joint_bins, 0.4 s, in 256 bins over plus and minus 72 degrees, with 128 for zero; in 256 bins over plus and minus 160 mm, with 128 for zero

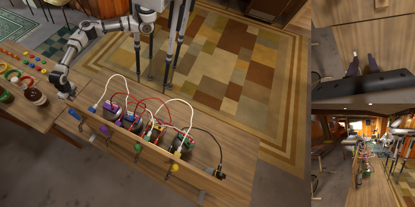R joints 55 90 -95 72 -93 86 102, 835 -216 190, 2 -7 -100, -100 -10 -1, 28. Torso joints 665. Base. Camera 1055 448 1085, -44 -17 -88, -45 89 5

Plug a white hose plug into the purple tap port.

114 114 124 107 123 112 125 65 128 128 128 128
